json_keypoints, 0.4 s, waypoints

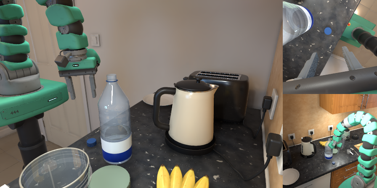R 441 8 188, 0 6 -100, -80 -60 -4, 59. Camera 906 -371 385, -49 80 -33, 86 52 -2
{"arm": {"points": [440.7, 1.4, 307.8, 472.6, 32.3, 189.6, 409.8, -15.3, 186.5]}}

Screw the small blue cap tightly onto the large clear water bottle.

{"arm": {"points": [457.3, 0.3, 190.0, 483.9, 28.6, 69.8, 428.3, -27.3, 70.2]}}
